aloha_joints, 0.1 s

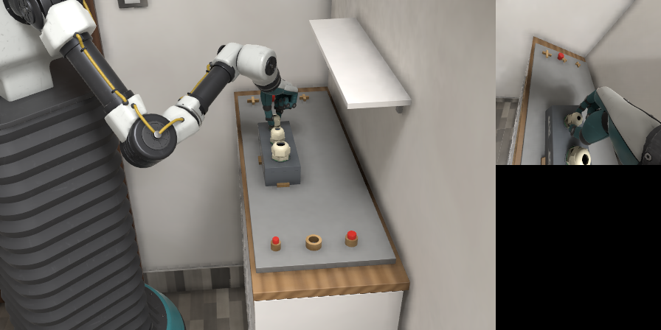R joints 4 39 111 43 -72 -3, 459 -360 99, 0 0 -100, 96 28 0, 11, tips 15 29 124, 15 66 125, 6 43 67, -9 40 60, -21 40 54. Torso joints 440. Base. Camera -474 -1275 796, 57 62 -54, 72 -69 -3
[0.067, 0.675, 1.931, 0.750, -1.265, -0.053, 0.11, 0.015, 0.029, 0.124, 0.015, 0.066, 0.125, 0.006, 0.043, 0.067, -0.009, 0.040, 0.060, -0.021, 0.040, 0.054, 0.440, 0.000, 0.000, 0.000]

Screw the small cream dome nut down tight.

[0.082, 0.460, 1.967, 0.268, -1.398, 0.356, 0.00, 0.016, 0.045, 0.119, 0.017, 0.050, 0.120, 0.006, 0.043, 0.065, -0.010, 0.041, 0.057, -0.021, 0.041, 0.052, 0.440, 0.000, 0.000, 0.000]
